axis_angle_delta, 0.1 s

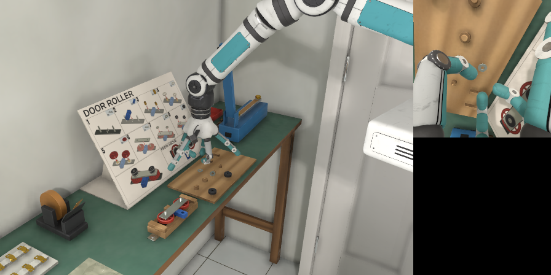R 666 219 44, 0 0 -100, 95 -31 0, 33, tips 0 -25 133, 113 -36 129, 14 20 133, -14 20 132, -113 -36 129. Camera -153 959 665, 65 -61 -44, -68 -73 1

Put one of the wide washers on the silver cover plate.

position: 0.0 0.0 0.0; rotation: -0.14 0.88 0.45 0.1; thumb: 0.0 0.1 0.0; index: 0.0 0.0 0.0; middle: 0.0 0.0 0.0; ring: 0.0 0.0 0.0; little: 0.0 0.0 0.0
